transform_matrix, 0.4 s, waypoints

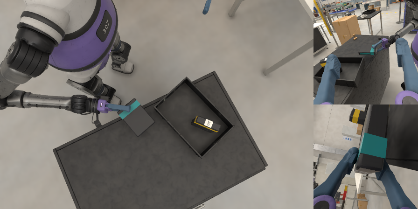R 350 -283 73, 98 21 -4, -4 -2 -100, 27. L 479 115 340, -25 -97 -7, -97 24 6, 100. Camera 515 -379 1025, -5 16 -99, 95 32 0
right matrix: 0.215 -0.038 0.976 0.350 -0.977 -0.017 0.214 -0.283 0.008 -0.999 -0.041 0.073; gripper: 0.027
left matrix: 0.043 -0.968 -0.249 0.479 -0.083 0.245 -0.966 0.115 0.996 0.062 -0.070 0.340; gripper: 0.100

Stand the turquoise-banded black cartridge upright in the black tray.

right matrix: 0.443 -0.187 0.877 0.399 -0.871 0.141 0.470 -0.294 -0.212 -0.972 -0.101 0.150; gripper: 0.000
